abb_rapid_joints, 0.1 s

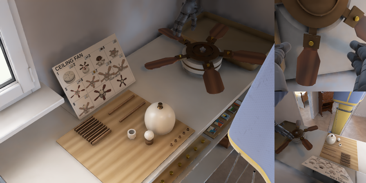R joints 89 23 -125 38 -65 39 9, 1001 -373 1000, -9 20 -98, -20 95 22, 139, tips 0 -82 177, 15 79 178, -15 80 179. Torso joints 916. Base. Camera -250 747 1996, 64 -39 -66, -55 -84 -3
MoveAbsJ [89.0,22.6,-125.3,38.0,-65.3,39.2,9.4], vmax, fine, tool0;
g_MoveTo 138.5;
Set_thumb [0.0,-81.6,177.1];
Set_index [15.2,79.0,178.4];
Set_middle [-15.2,79.9,178.9];
Set_torso [916.4];
Set_base [0.0,0.0,0.0];

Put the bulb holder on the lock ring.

g_MoveTo 123.5;
Set_thumb [0.0,-73.6,176.1];
Set_index [15.2,68.0,177.4];
Set_middle [-15.2,69.9,177.9];
